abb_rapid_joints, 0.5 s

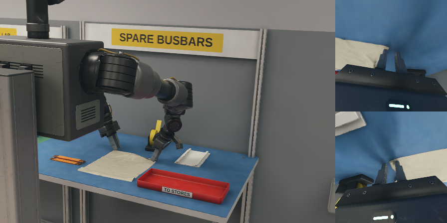R joints 73 12 -102 44 -50 18 36, 654 -113 898, 6 42 -91, -100 0 -6, 22. L joints 76 3 -128 29 -34 41 50, 689 115 901, 5 -42 -91, 100 0 5, 22. Torso joints 880. Base. Camera -820 -798 1514, 89 38 -23, 40 -92 4
T_ROB_R: MoveAbsJ [73.3,11.7,-102.5,44.0,-50.1,18.2,36.1], vmax, fine, tool0;
T_ROB_R: g_MoveTo 22.4;
T_ROB_L: MoveAbsJ [76.4,2.7,-127.8,28.8,-33.9,40.6,49.9], vmax, fine, tool0;
T_ROB_L: g_MoveTo 21.7;
Set_torso [880.3];
Set_base [0.0,0.0,0.0];

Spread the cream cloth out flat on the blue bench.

T_ROB_R: MoveAbsJ [78.6,13.4,-102.0,48.5,-56.1,18.3,39.3], vmax, fine, tool0;
T_ROB_R: g_MoveTo 22.2;
T_ROB_L: MoveAbsJ [85.3,11.5,-120.0,51.5,-43.3,29.1,51.6], vmax, fine, tool0;
